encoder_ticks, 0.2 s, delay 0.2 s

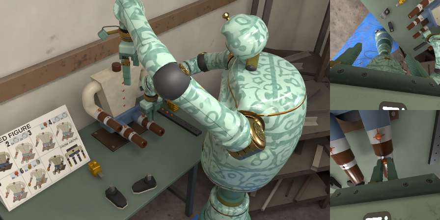R joints 42 49 -60 99 91 -103 -71, 413 -288 160, 0 0 -100, -56 -83 0, 11. L joints 138 18 -103 78 -93 128 -167, 403 83 656, 0 0 -100, 0 -100 0, 110. Torso joints 532. Base. Camera 145 1045 1268, 12 -78 -61, -99 -17 2
2529,2607,1369,3169,3085,877,1235,11,3619,2251,871,2930,995,3500,153,110,532,0,0,2048

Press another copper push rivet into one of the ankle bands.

2517,2600,1368,3156,3066,895,1222,6,3619,2251,871,2930,995,3500,153,110,532,0,0,2048
